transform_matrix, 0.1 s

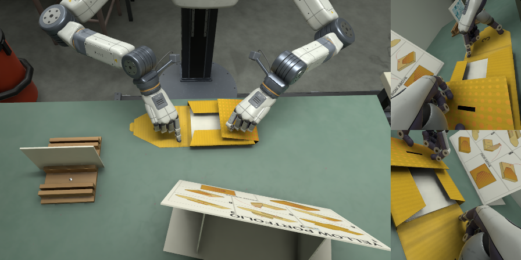R 567 -140 10, 0 0 -100, 85 53 0, 76, tips 15 -15 121, 15 108 123, 6 44 74, -10 40 67, -21 39 60. L 584 79 30, 8 -10 -99, -59 79 -13, 30, tips 16 -16 107, 16 -78 108, 6 -44 74, -10 -40 66, -22 -39 60. Camera 1067 -108 832, -50 5 -86, 5 100 3
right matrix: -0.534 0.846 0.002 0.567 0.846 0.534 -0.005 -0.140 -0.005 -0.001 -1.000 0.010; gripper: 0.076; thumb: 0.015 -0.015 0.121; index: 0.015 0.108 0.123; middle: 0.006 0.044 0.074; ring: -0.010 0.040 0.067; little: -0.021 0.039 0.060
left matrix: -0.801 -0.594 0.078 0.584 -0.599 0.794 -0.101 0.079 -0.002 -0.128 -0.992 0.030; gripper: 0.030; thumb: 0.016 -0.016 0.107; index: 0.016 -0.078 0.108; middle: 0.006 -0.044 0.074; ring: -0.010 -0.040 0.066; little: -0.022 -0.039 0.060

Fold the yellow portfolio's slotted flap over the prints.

right matrix: -0.527 0.850 0.008 0.566 0.850 0.527 0.002 -0.141 -0.003 0.008 -1.000 -0.011; gripper: 0.061; thumb: 0.019 -0.008 0.123; index: 0.016 0.108 0.122
left matrix: -0.800 -0.595 0.073 0.587 -0.600 0.794 -0.097 0.103 0.000 -0.122 -0.993 0.024; index: 0.016 -0.077 0.108; little: -0.021 -0.039 0.060
